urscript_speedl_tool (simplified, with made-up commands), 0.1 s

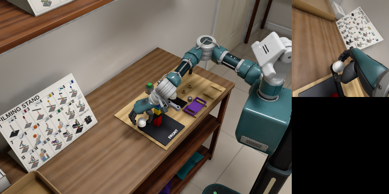R -11 1037 930, -1 100 3, -100 -1 -8, 52, tips 15 14 124, 23 80 126, 6 81 126, -10 40 66, -21 39 60. Base. Camera 1179, 0 69 73, 100 -1 0

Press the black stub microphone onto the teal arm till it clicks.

speedl(in_tool([0.000, 0.000, 0.000, 0.00, 0.00, 0.00]), a=5)
rq_move(118)
set_thumb([0.000, 0.000, 0.000])
set_index([0.000, 0.000, 0.000])
set_middle([0.000, 0.000, 0.000])
set_ring([0.000, 0.000, 0.000])
set_little([0.000, 0.000, 0.000])
set_base([0.000, 0.000, 0.00])
